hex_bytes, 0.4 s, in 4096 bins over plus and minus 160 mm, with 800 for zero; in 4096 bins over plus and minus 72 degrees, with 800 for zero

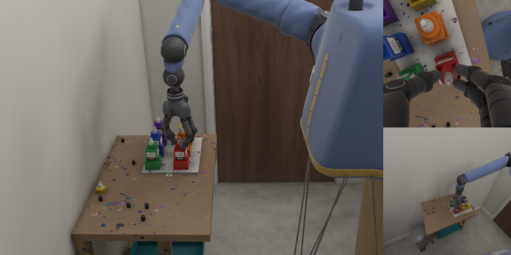R -99 827 1484, 0 100 0, 87 0 -49, 24, tips 0 -24 176, 15 23 177, -15 22 178. Base. Camera 946, -3 46 89, 100 6 0

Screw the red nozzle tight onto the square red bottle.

8177FB8047FD801C83F0A800800800800800800800800800800800800
